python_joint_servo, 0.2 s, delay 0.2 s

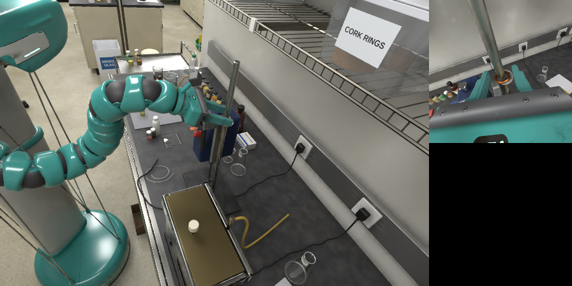R joints -1 22 -30 26 -29 -34 -19, 739 140 1404, 77 53 -36, 56 -83 0, 47. Torso joints 772. Camera 857 -380 1785, -19 71 -68, 93 36 12
arm.servo_j([-0.025, 0.381, -0.516, 0.448, -0.512, -0.588, -0.338])
arm.gripper.move(0.047)
torso.move(0.772)

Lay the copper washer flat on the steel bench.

arm.servo_j([-0.022, 0.381, -0.517, 0.448, -0.509, -0.588, -0.337])
arm.gripper.move(0.041)
